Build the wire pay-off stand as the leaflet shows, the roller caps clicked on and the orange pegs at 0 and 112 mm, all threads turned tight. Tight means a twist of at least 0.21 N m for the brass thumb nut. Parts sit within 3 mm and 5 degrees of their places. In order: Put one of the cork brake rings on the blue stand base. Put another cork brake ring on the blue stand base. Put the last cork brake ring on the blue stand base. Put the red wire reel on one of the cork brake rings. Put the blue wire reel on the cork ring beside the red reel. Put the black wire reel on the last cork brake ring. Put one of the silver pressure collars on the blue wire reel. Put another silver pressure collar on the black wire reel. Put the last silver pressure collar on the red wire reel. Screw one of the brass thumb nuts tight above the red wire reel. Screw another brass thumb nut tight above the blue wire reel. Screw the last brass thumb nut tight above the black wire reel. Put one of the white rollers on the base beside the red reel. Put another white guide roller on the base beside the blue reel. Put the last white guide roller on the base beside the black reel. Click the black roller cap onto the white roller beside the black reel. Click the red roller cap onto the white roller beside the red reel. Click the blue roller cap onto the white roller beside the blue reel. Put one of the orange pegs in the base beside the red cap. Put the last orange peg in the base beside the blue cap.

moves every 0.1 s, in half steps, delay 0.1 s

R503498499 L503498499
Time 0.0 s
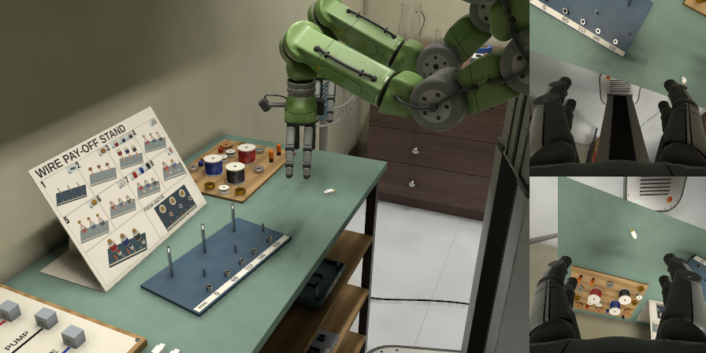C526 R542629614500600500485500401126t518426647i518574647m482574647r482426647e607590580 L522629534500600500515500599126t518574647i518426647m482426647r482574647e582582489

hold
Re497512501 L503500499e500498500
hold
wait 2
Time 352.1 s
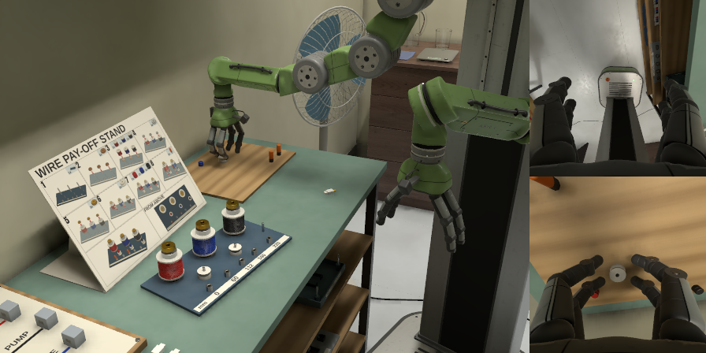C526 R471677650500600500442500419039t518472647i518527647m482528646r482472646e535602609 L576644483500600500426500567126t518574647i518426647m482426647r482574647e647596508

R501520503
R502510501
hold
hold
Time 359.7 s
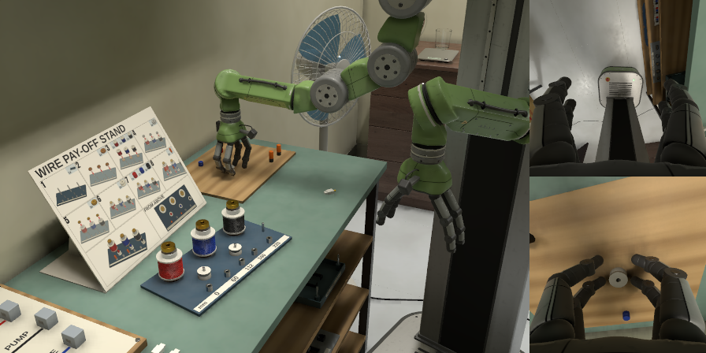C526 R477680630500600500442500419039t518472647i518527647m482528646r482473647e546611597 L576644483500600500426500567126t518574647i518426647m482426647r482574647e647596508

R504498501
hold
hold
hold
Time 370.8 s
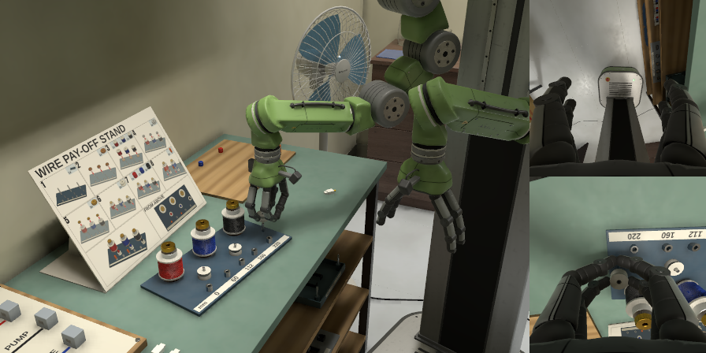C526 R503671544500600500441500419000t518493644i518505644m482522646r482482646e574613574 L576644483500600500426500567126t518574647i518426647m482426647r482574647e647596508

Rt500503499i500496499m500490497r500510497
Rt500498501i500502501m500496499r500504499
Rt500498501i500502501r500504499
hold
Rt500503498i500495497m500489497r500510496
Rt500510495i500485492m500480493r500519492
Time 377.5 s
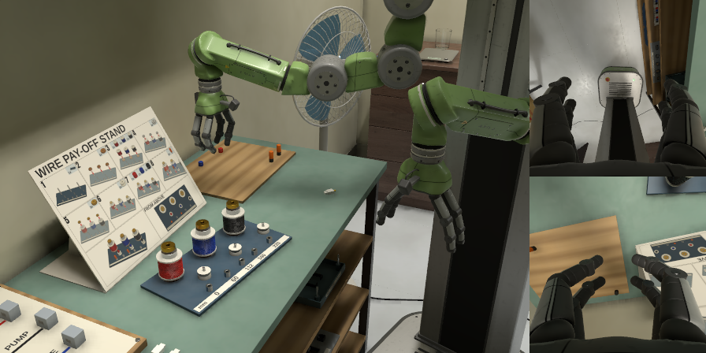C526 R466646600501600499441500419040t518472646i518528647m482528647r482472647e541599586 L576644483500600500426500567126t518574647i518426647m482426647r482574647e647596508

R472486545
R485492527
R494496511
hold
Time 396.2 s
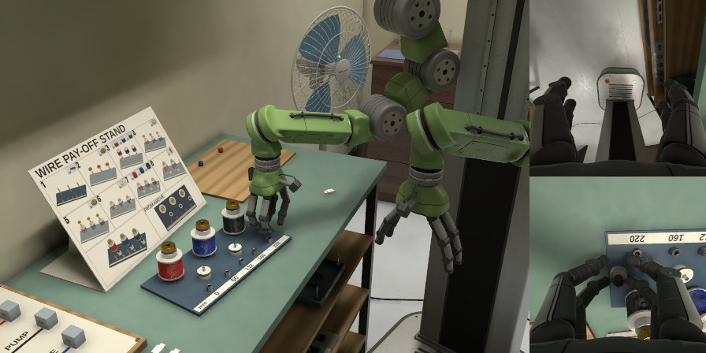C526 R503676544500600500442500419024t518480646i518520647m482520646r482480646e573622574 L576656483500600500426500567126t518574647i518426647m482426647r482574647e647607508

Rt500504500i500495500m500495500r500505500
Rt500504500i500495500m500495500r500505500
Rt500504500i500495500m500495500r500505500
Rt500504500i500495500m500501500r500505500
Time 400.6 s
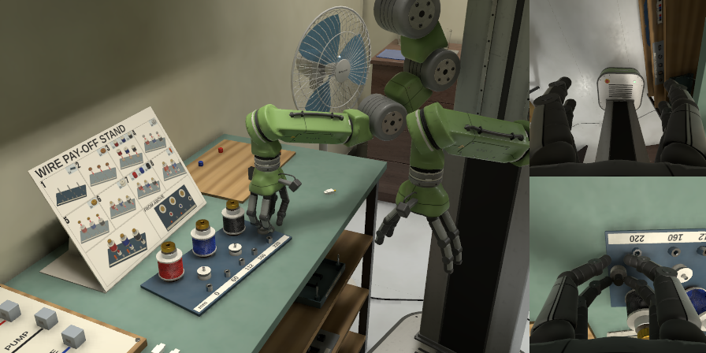C526 R503676544500600500442500419015t518484647i518515647m482517647r482484647e573621574 L576656483500600500426500567126t518574647i518426647m482426647r482574647e647607508

Rt500505500i500494500m500494500r500505500
Rt500505500i500494500m500499500r500503500
Rt500505500i500494500r500500499
Rt500505500i500494500m500500499
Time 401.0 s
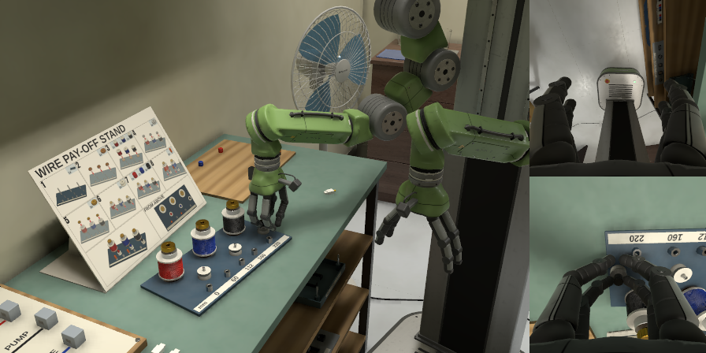C526 R503676544500600500442500419003t518490647i518509647m482515648r482486648e573621574 L576656483500600500426500567126t518574647i518426647m482426647r482574647e647607508

Rt500501500i500498499m500496499r500503499
Rt500504498i500493496m500489496r500510497
R502496501t500509495i500485492m500481492r500518493
R502492501t500515491i500478487m500473487r500526487
R502488501t500509495i500487493m500482492r500517492
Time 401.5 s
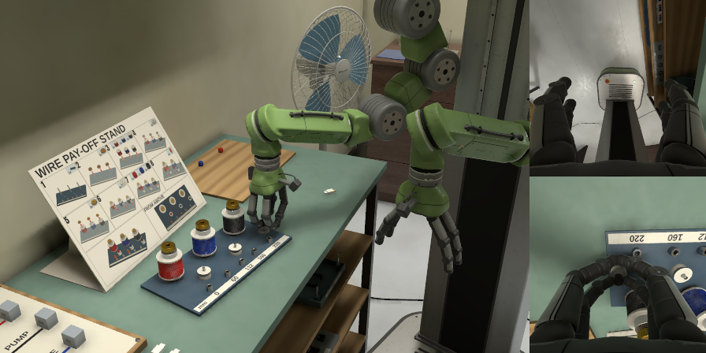C526 R503676544501600500442500419000t518494646i518505646m482514647r482488647e573621574 L576656483500600500426500567126t518574647i518426647m482426647r482574647e647607508

R502484501t500501499i500497499m500492497r500506498
R502476501t500500499i500499499m500493497
R503474499501500503500t500500499m500493498
R504484499
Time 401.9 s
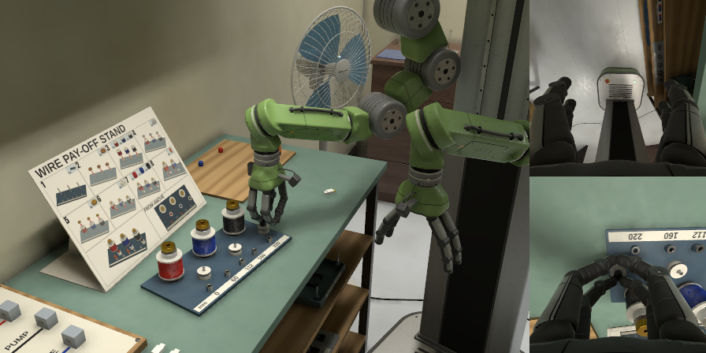C526 R503672544500600500442500419000t518492645i518506645m482508645r482493645e573620574 L576656483500600500426500567126t518574647i518426647m482426647r482574647e647607508

Rm500499500r500501500
Rt500498501i500502501m500501501r500499501
Rt500501501i500500501m500498501r500502501
R501498503t500502501i500499501r500502501
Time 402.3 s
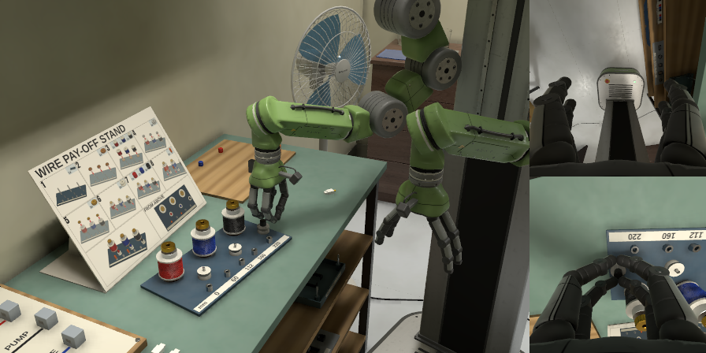C526 R503671544500600500442500419000t518491646i518506646m482508646r482492646e573619574 L576656483500600500426500567126t518574647i518426647m482426647r482574647e647607508

Rt500503501m500497501r500503501
Rt500501500m500499500r500501500
R503502499t500511494i500483492m500484492r500516492
R503508499t500523487i500468480m500468480r500532480e498510499
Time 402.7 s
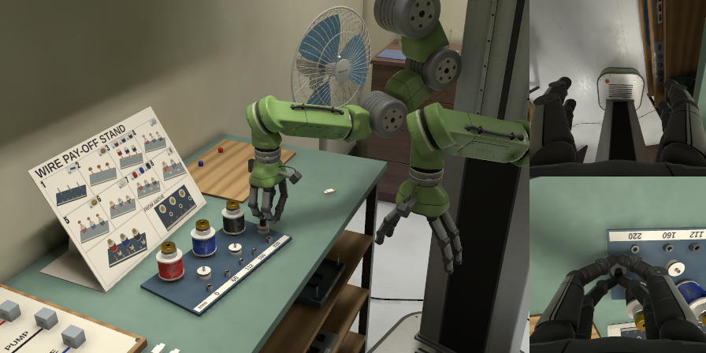C526 R503671544500600500442500419000t518493647i518506647m482507647r482493647e573619574 L576656483500600500426500567126t518574647i518426647m482426647r482574647e647607508

R502512501t500526484i500464475m500464475r500536475e498512499 Le498502499
R502512501t500518490i500474484m500474484r500526484
R502510501t500510494i500483491m500484491r500516491
R504516501t500503498i500494497m500494497r500506497
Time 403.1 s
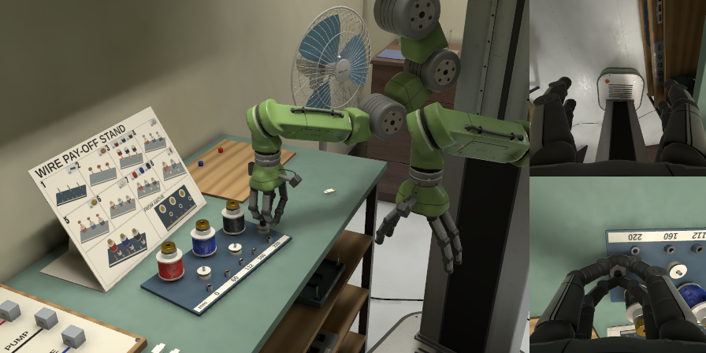C526 R503673544499600500442500419000t518495646i518504646m482505646r482495646e573621574 L576656483500600500426500567126t518574647i518426647m482426647r482574647e647608508

R502518501499500497500t500500499i500498499m500498499r500502499
Rm500499499r500501499
hold
Rm500499500r500501500
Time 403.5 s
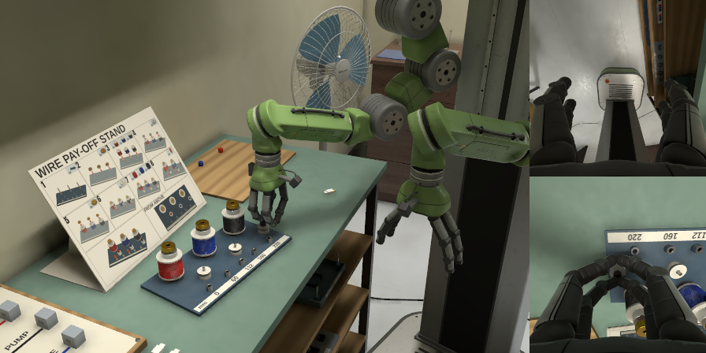C526 R503673544499600500442499419000t518492646i518505646m482505644r482494644e573621574 L576656483500600500426500567126t518574647i518426647m482426647r482574647e647608508

R503514503m500500501
R503510503t500500499i500499499m500502501r500499501
R503502503t500494500i500507500m500509502r500492502
R503496503t500488501i500515501m500517503r500483503
R502492501t500487501i500516501m500518503r500482503
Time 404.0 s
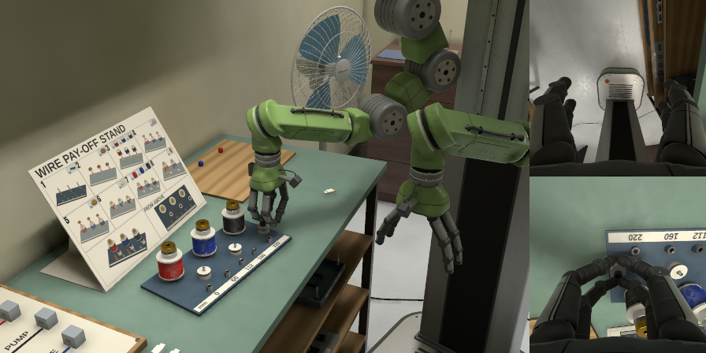C526 R503673544500600500442500419008t518486646i518511646m482512645r482488645e573621574 L576656483500600500426500567126t518574647i518426647m482426647r482574647e647608508

R502492501t500492500r500488501
R504494501i500505500m500505500r500496500
Rm500500499
R502500501t500501500m500498500r500501500
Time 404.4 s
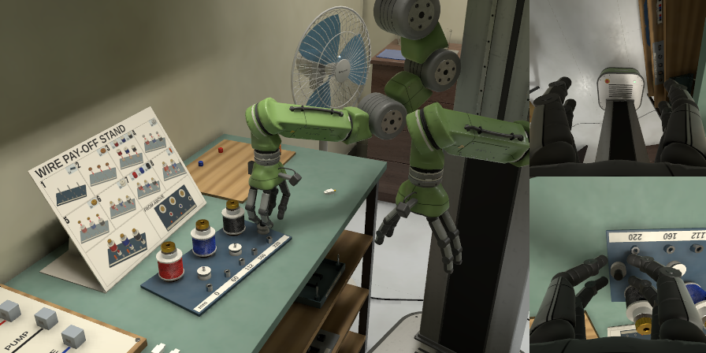C526 R503672544500600500442500419027t518478646i518521647m482524647r482477647e573620574 L576656483500600500426500567126t518574647i518426647m482426647r482574647e647608508

R502504501i500499500r500502500
R502510501
R502514501m500499500
R502516501m500499500r500501500
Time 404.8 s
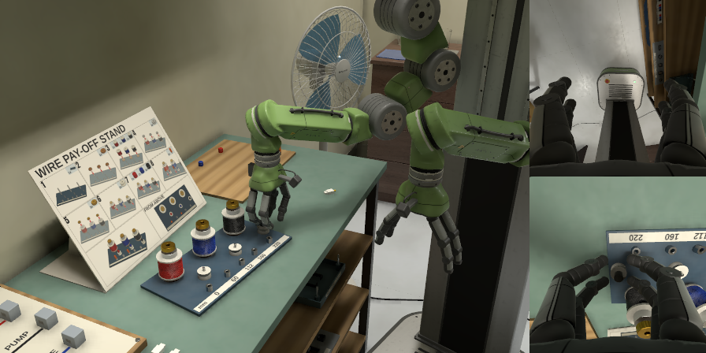C526 R503674544501600500442500419025t518479646i518521647m482522647r482478647e573621574 L576656483500600500426500567126t518574647i518426647m482426647r482574647e647608508

R502512501
Rm500499500r500501500
Rm500499500r500501500
Rm500499500
hold
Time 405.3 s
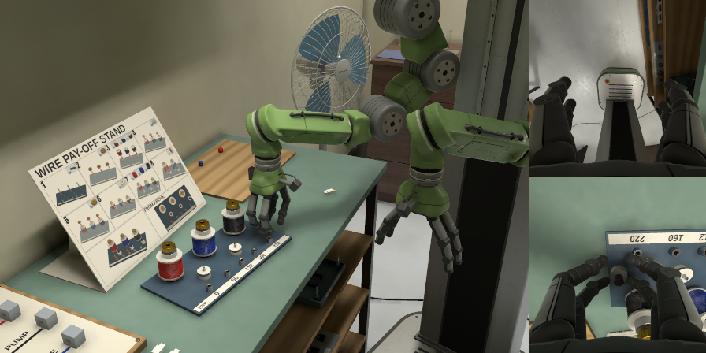C526 R503676544500600500442500419025t518479646i518521647m482521647r482480646e573622574 L576656483500600500426500567126t518574647i518426647m482426647r482574647e647608508

Rt500504501i500494500m500494500r500505500
hold
Rt500505500i500494500m500494500r500505500
Rt500506500i500494500m500494500r500505500
Rt500506499i500494499m500499499r500505500
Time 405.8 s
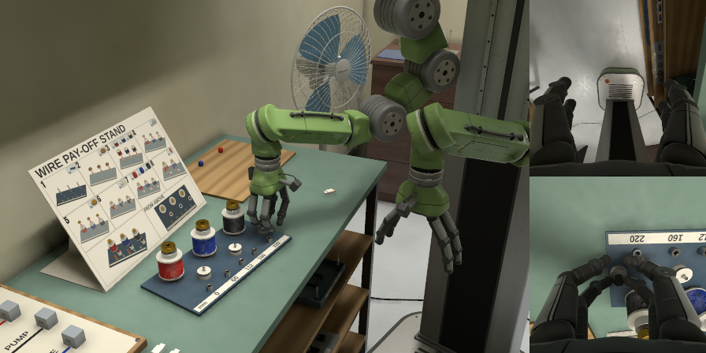C526 R503676544500600500442500419015t518484647i518515647m482516647r482484647e573622574 L576656483500600500426500567126t518574647i518426647m482426647r482574647e647608508

R502500501t500505500i500494500m500500499r500505500
Rt500505500i500494500r500500499
Rt500504500i500495500r500499500
Rt500505500i500495500
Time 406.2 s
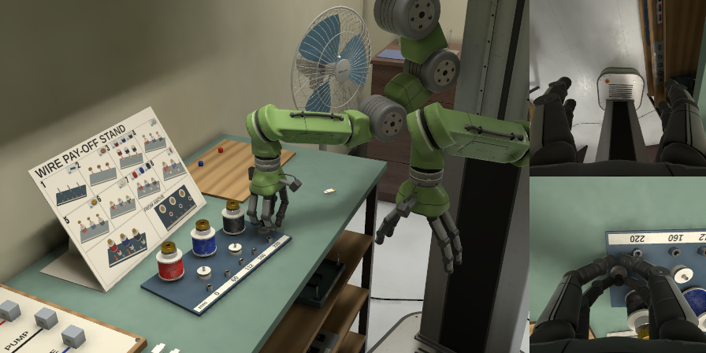C526 R503676544500600500442500419001t518491647i518508647m482517647r482486647e573622574 L576656483500600500426500567126t518574647i518426647m482426647r482574647e647608508

Rt500501499i500497498m500497499r500503499
Rt500504498i500493496m500492497r500509497
Rt500503498i500494497m500493498r500508498
R502496501t500502499i500496498m500495499r500506498
Rt500502499r500505498
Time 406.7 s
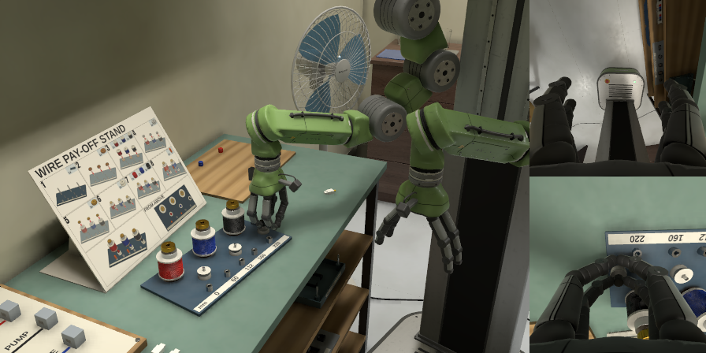C526 R503676544500600500442500419000t518493646i518505646m482515646r482487647e573622574 L576656483500600500426500567126t518574647i518426647m482426647r482574647e647608508

R502494501
R502492501m500495498
hold
R502494501
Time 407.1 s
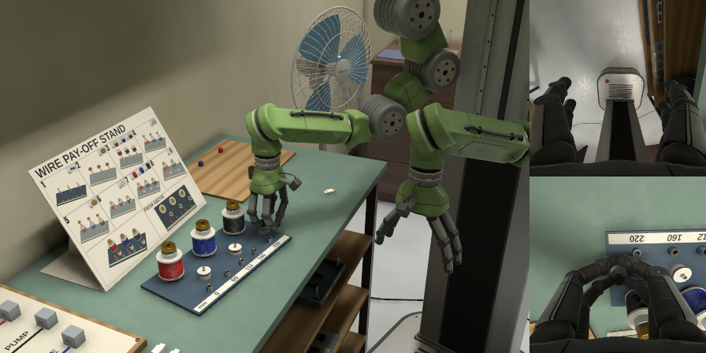C526 R503675544500600500442500419000t518492646i518505646m482515647r482487647e573622574 L576656483500600500426500567126t518574647i518426647m482426647r482574647e647608508

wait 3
R502500501
hold
R502502501
hold
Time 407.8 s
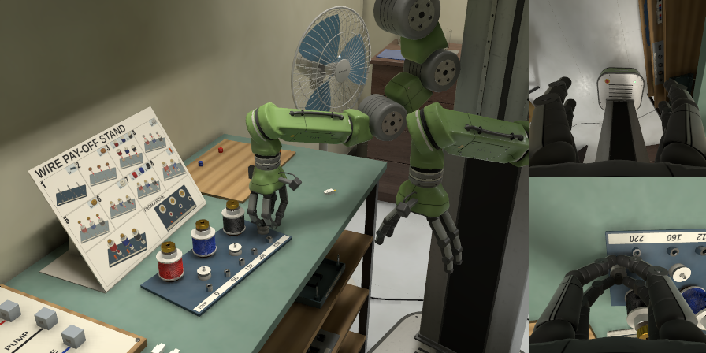C526 R503675544500600500442500419000t518492646i518505646m482515646r482487646e573622574 L576656483500600500426500567126t518574647i518426647m482426647r482574647e647608508

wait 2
Rt500499499i500501499m500498499r500502499
Rt500492500i500509500m500502500r500497500
Rt500488501i500514501m500505501r500493501
Rm500505501r500493501
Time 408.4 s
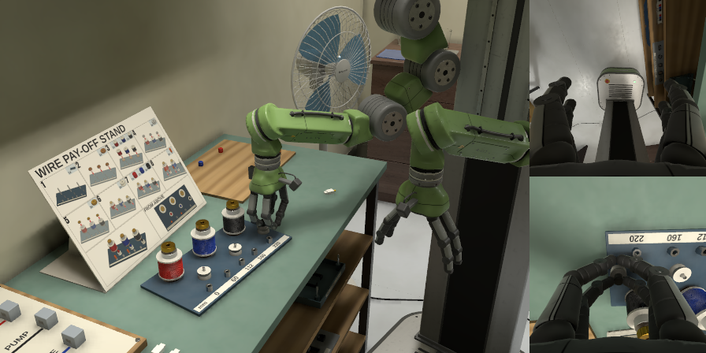C526 R503675544500600500442500419001t518490646i518507645m482515646r482487646e573622574 L576656483500600500426500567126t518574647i518426647m482426647r482574647e647608508

hold
Rt500498500m500502500r500498500
hold
R502496501
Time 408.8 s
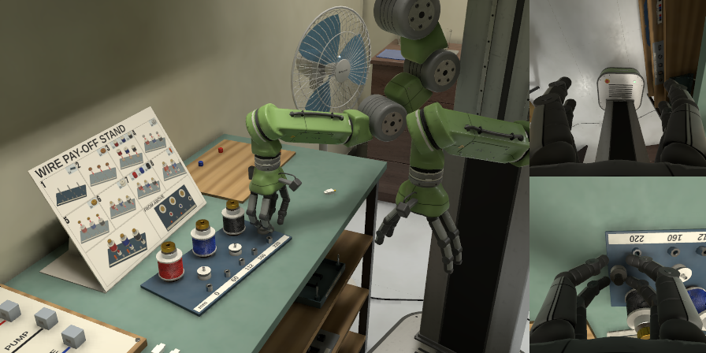C526 R503676544500600500442500419024t518480647i518519647m482520647r482480647e573622574 L576656483500600500426500567126t518574647i518426647m482426647r482574647e647608508

R502490501
R501480503
R497468514
R492460529
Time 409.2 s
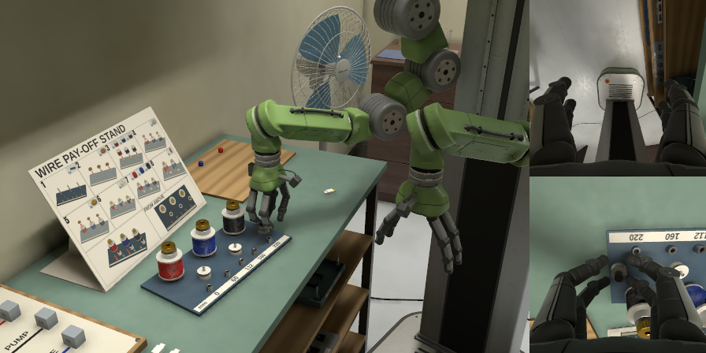C526 R503673545500600500442500419024t518480647i518520647m482520647r482480647e573621574 L576656483500600500426500567126t518574647i518426647m482426647r482574647e647608508

R487472559
R478488583
R473498599
R471502604
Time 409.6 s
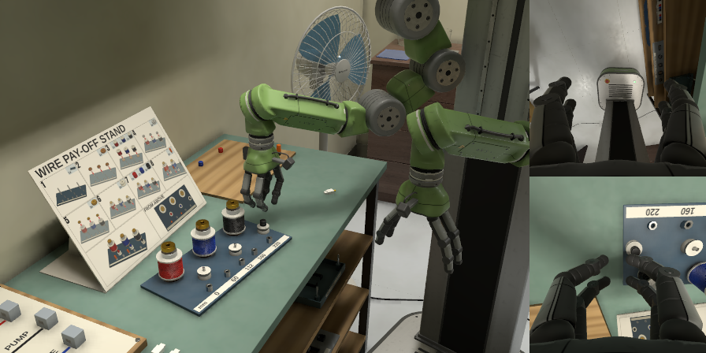C526 R498668561501600499442500419024t518480647i518520647m482520647r482480647e572619576 L576656483500600500426500567126t518574647i518426647m482426647r482574647e647608508

R472502607
R473502605e476512515 Le500498500
R471500606
R471500606
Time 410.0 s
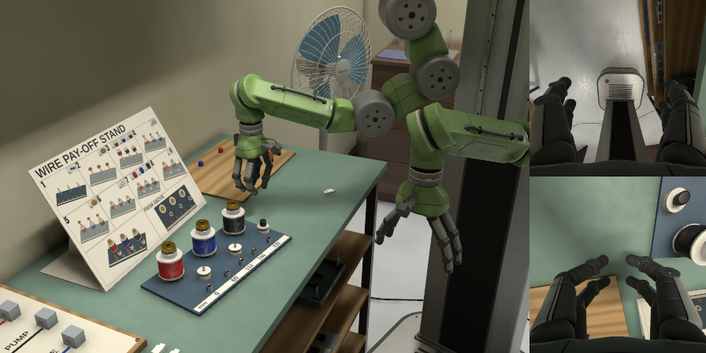C526 R491669584501600499442500419024t518480647i518520647m482520647r482480647e566621580 L576656483500600500426500567126t518574647i518426647m482426647r482574647e647607508

R473500605
R473500605
R472500607
R472500607
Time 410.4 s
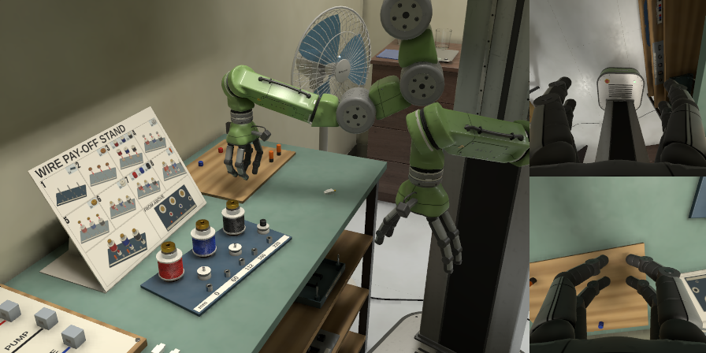C526 R486669604501600499442500419024t518480647i518520647m482520647r482480647e560620584 L576656483500600500426500567126t518574647i518426647m482426647r482574647e647607508

R471500604
R471498604
R473498605
R472498607
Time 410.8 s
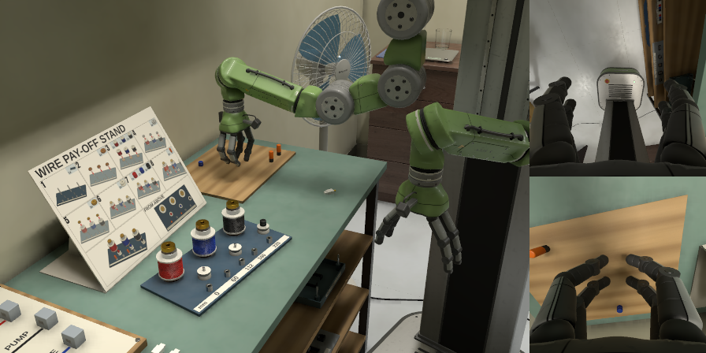C526 R479670627501600499442500419024t518480647i518520647m482520647r482480647e549618594 L576656483500600500426500567126t518574647i518426647m482426647r482574647e647607508

R471500606
R471500604
R471498604
R472498600
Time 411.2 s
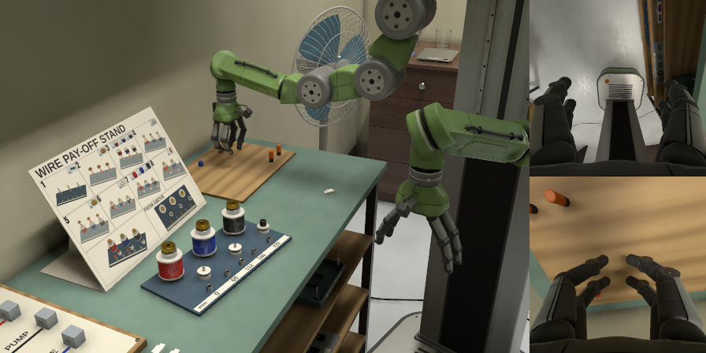C526 R473670650501600499442500419024t518480647i518520647m482520647r482480647e538612607 L576656483500600500426500567126t518574647i518426647m482426647r482574647e647607508

R475500587
R481504568
R489512539
R495518515
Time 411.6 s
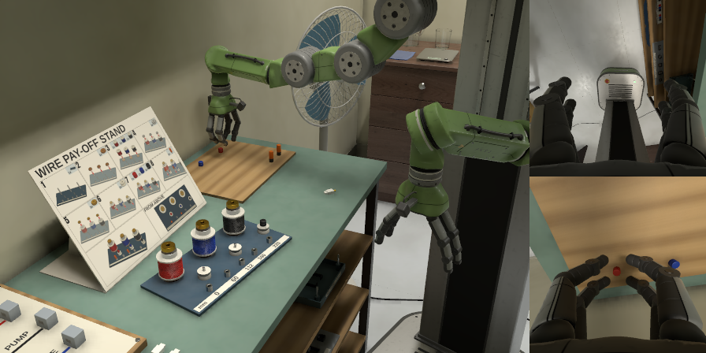C526 R468672667501600499442500419024t518480647i518520647m482520647r482480647e528600621 L576656483500600500426500567126t518574647i518426647m482426647r482574647e647607508

R499514504
hold
hold
hold
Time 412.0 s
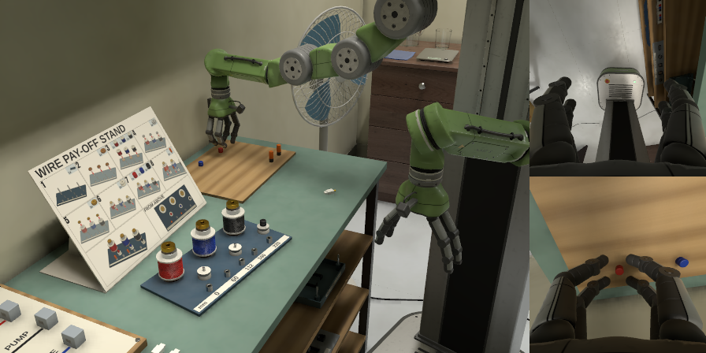C526 R468674668501600500442500419024t518480647i518520647m482520647r482480647e528601622 L576656483500600500426500567126t518574647i518426647m482426647r482574647e647607508

hold
R503514497
R504530493501502503500
R504532495
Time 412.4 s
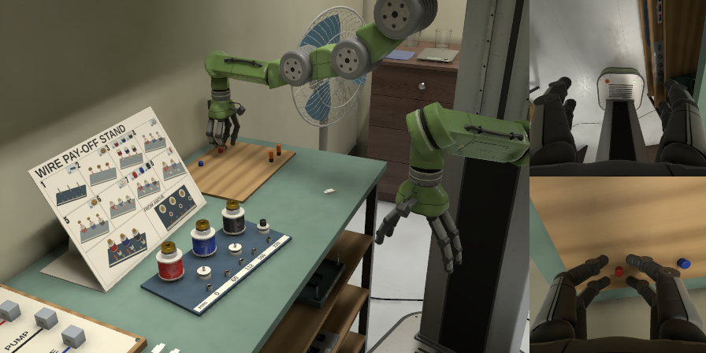C526 R468676668500600500442500419024t518480647i518520647m482520647r482480647e528601621 L576656483500600500426500567126t518574647i518426647m482426647r482574647e647607508

R503522499
R503510499
hold
hold
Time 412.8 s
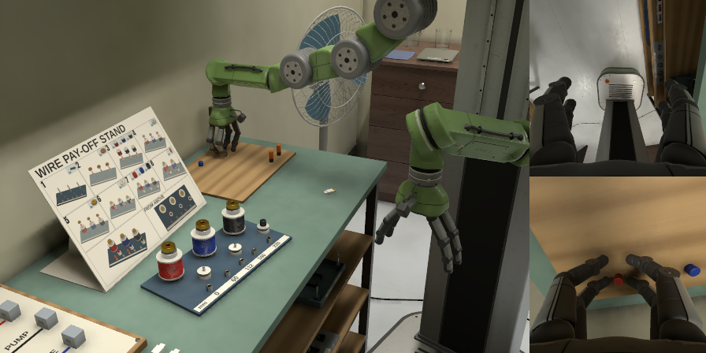C526 R468681667500600500441500419024t518480647i518519647m482520647r482480647e528603621 L576656483500600500426500567126t518574647i518426647m482426647r482574647e647607508

hold
Ri500501500
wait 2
Rt500506500i500495500m500495500r500505500
hold
Rt500506500i500495500m500495500r500506500
Rt500506500i500494500m500495500r500506500
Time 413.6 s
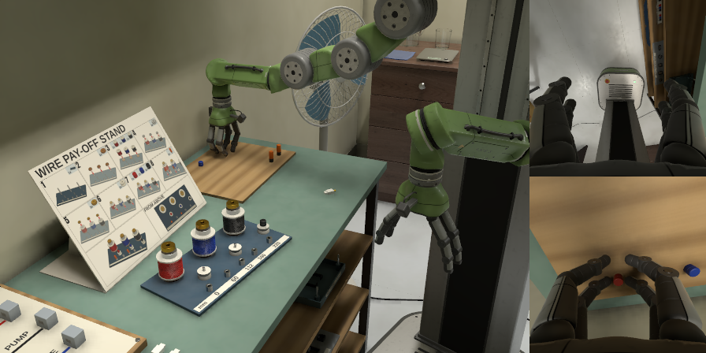C526 R468681667500600500441500419017t518484647i518517647m482517647r482483647e528603621 L576656483500600500426500567126t518574647i518426647m482426647r482574647e647607508

Rt500506500i500495500m500495500r500506500
Rt500506500i500494500m500499500r500501500
Rt500506500i500494500r500500499
Rt500505500i500494500
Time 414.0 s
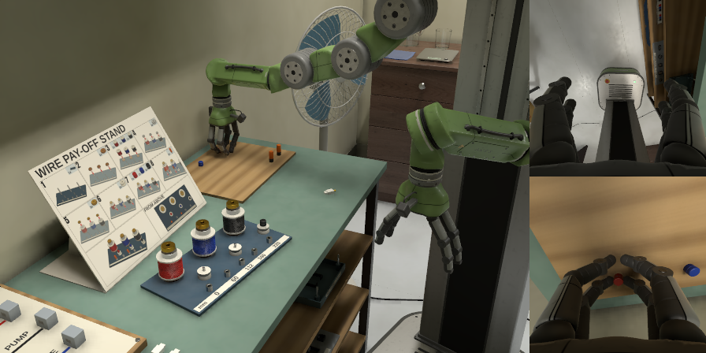C526 R468681667499600500441500419004t518491647i518511647m482515648r482486648e528603621 L576656483500600500426500567126t518574647i518426647m482426647r482574647e647607508

R502488501t500501499i500498499m500497499r500504499
R503470499t500504497i500493496m500490496r500510496
R503456486t500503498i500495497m500492497r500508498
R503454465
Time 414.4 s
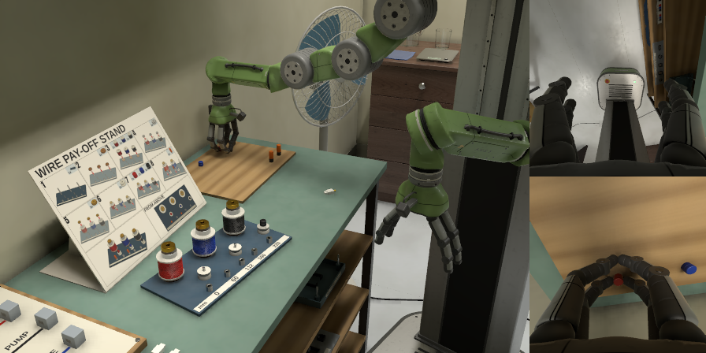C526 R467677667499600500441500419000t518494646i518507646m482514647r482487647e530603620 L576656483500600500426500567126t518574647i518426647m482426647r482574647e647607508

R505462436m500493498r500507498e518528460
R505474409e522542446
R505484392
R504486387
